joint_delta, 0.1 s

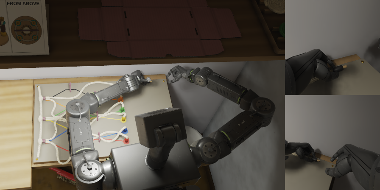R joints 107 75 -120 108 87 -27 53, 543 -280 84, 8 57 -82, 99 -13 0, 13, tips 13 21 105, 13 57 106, 5 37 62, -8 34 55, -18 33 50. L joints 75 3 -92 70 44 -41 94, 597 -176 12, -2 -57 -82, -100 5 0, 6, tips 13 -25 104, 13 -50 105, 5 -37 58, -8 -34 51, -17 -34 46. Torso joints 688. Base. Camera -323 307 1385, 50 -27 -82, -28 -95 14

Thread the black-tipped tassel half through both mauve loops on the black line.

R500500500500499500501500t500500500i500500500m500500500r500500499l501500499 L514510507518514486495494t500495499i501504499m500500500r500500500l500500500
